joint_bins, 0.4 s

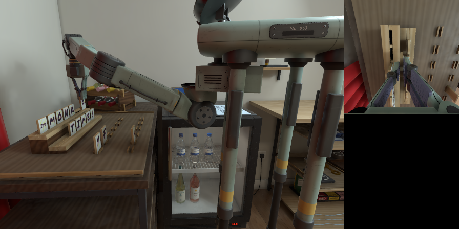R joints -32 117 83 68 66 106 32, 796 -60 1042, -1 0 -100, -96 -29 1, 7. Torso joints 594. Base. Camera 143 730 1200, 24 -94 -26, -97 -25 0

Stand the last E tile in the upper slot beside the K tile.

144 123 137 100 137 129 144 0 128 128 128 128
